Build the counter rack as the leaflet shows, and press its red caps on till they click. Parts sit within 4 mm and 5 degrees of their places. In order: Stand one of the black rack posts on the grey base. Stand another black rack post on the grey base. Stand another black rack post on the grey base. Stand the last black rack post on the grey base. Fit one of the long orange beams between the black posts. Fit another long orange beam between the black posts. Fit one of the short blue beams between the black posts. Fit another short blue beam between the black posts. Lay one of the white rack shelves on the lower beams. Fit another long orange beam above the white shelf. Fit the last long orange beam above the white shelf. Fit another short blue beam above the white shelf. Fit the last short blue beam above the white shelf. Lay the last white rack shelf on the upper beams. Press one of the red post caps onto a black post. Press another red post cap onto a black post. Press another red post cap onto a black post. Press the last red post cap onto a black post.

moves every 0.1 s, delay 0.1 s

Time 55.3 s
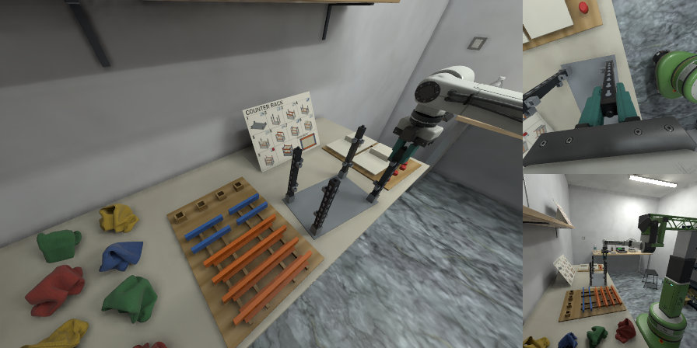C543 R614599366500600500547500412023e635541282 E463543

R500500499500500500510
hold
hold
R500500500
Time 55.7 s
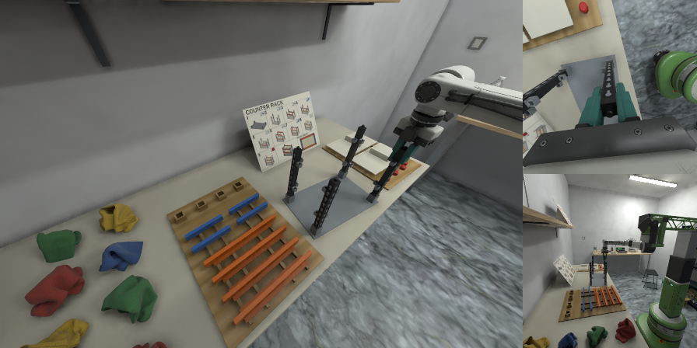C543 R614599366500600500547500412025e635541282 E463543

hold
hold
R500497500
R500486500
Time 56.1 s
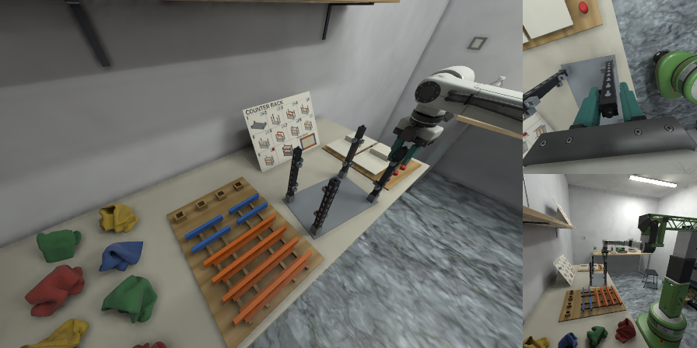C543 R614599366500600500547500412033e635541282 E463543

R500474500
R499465499
R497464499
R487471497e498481502
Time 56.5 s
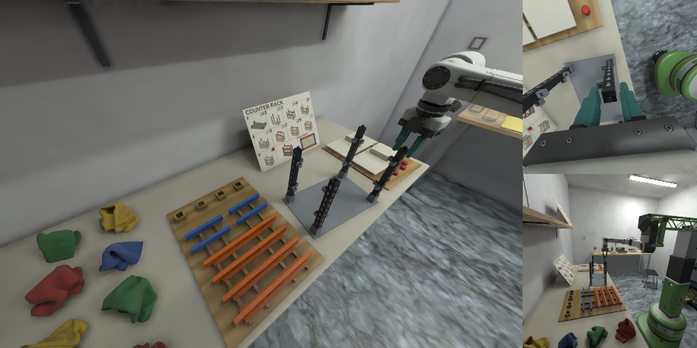C543 R614588366500600500547500412033e635535282 E463543

R474480495499499500500
R460488491500498500500
R452494489500498500500
R449502488500497500500e493499511
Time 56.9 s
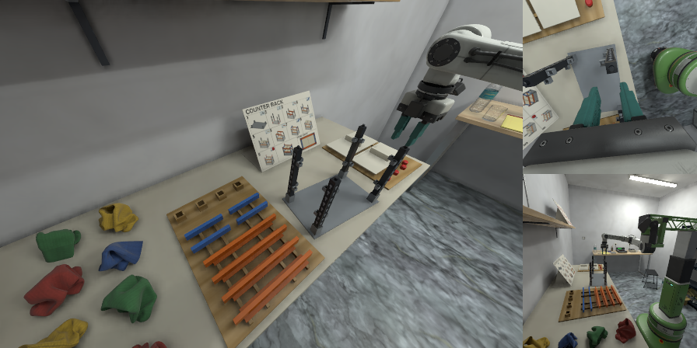C543 R602580363500600500549500413033e634530284 E463543

R448509489500497501500e493501511
R449514488500497501500
R450517488499497500500
R451519489500497500500
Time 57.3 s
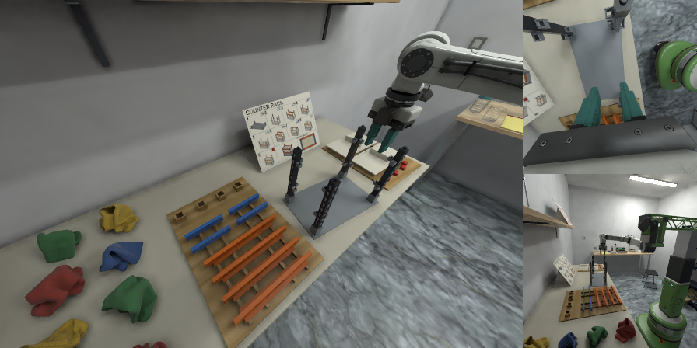C543 R580585358500600500552500415033e630533290 E463543

R451521489500497501500e486510518
R452522488500497501500
R452521487500498500500
R452521487500498500500
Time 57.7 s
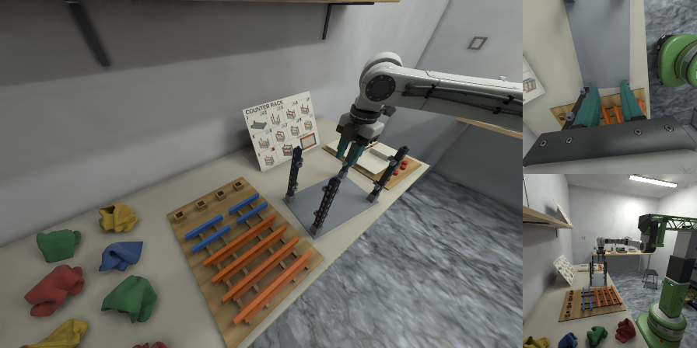C543 R559593353500600500556500417033e623537298 E463543

R453522487500498500500
R453521486500498500500e476512521
R453521484e474510521
R453521484500499501500
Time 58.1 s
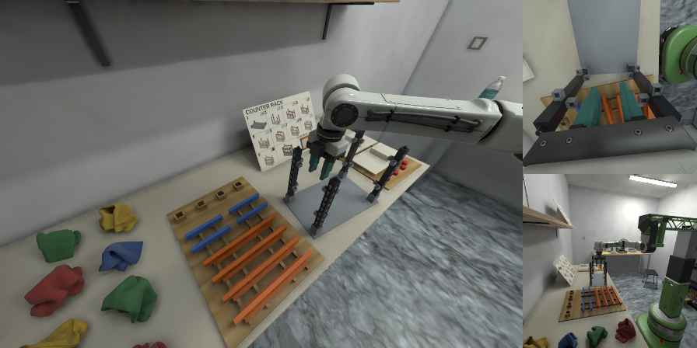C543 R539603348500600500558500419033e613543308 E463543

R453521484500499501500
R453520484
R453520484500499500500
R453521483e462514517
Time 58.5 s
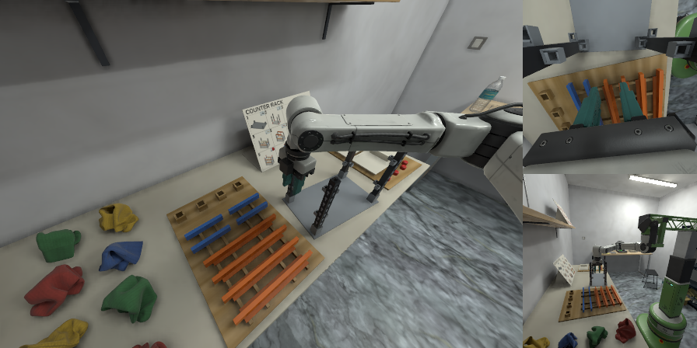C543 R519611341500600500559500419033e599550316 E463543

R453521482e462513515
R454521483
R454520483
R454520483500499500500
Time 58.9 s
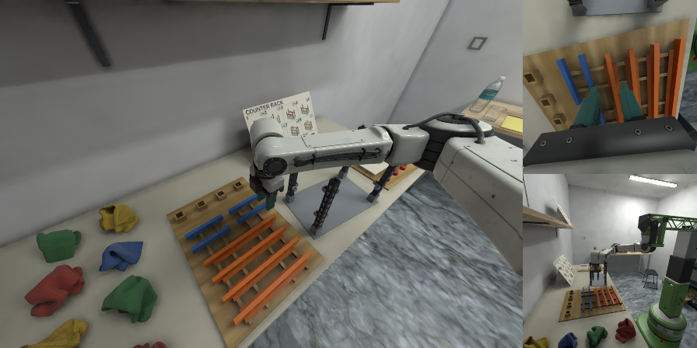C543 R499621334500600500559500419033e581556322 E463543

R456519483
R465515487501498501500
R476510491
R488505496
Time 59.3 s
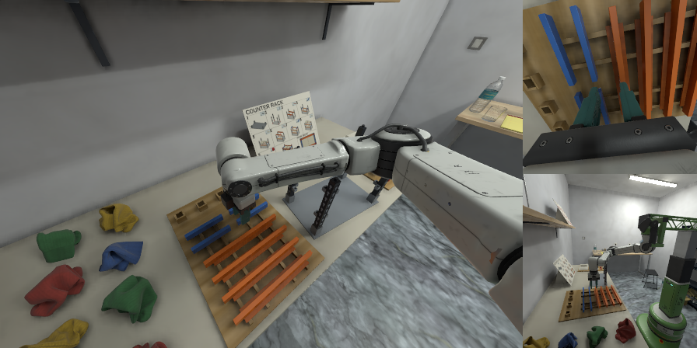C543 R481628328500600500561500421033e567562324 E463543

Re496498501
hold
hold
B499500500
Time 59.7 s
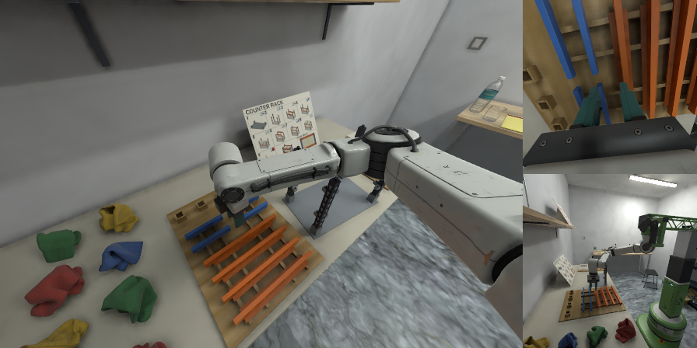C543 R480629327500600500561500421033e566561324 E463543

B490500500
B475501500
B462501500
B457501500
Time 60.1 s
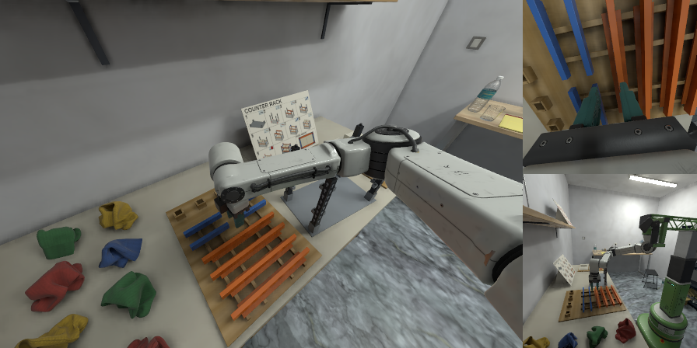C543 R480629327500600500561500421033e567561322 E463543

B460501500
B471500500
B487500500
hold
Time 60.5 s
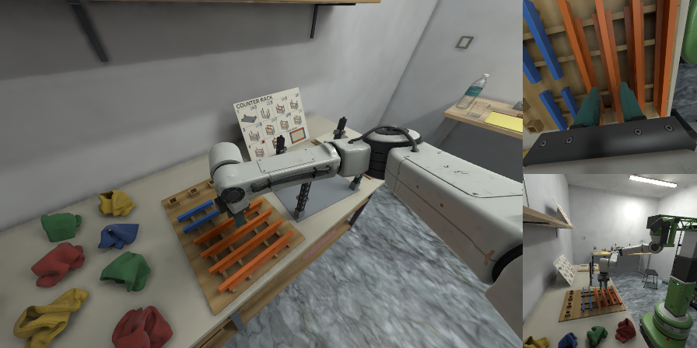C543 R480629327500600500561501421033e566562324 E463543

hold
hold
hold
hold
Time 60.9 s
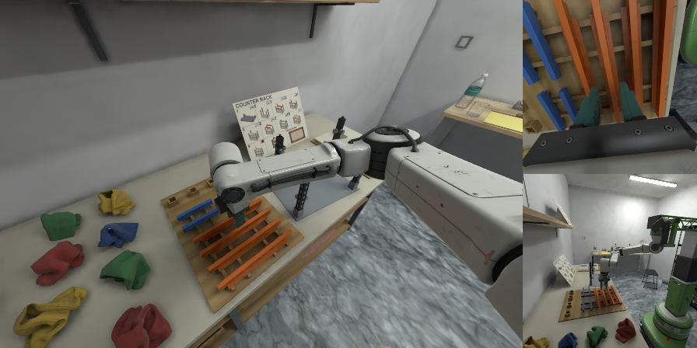C543 R480629327500600500561500421033e566561324 E463543

R501511501
R503524502
R502533501
R501535500
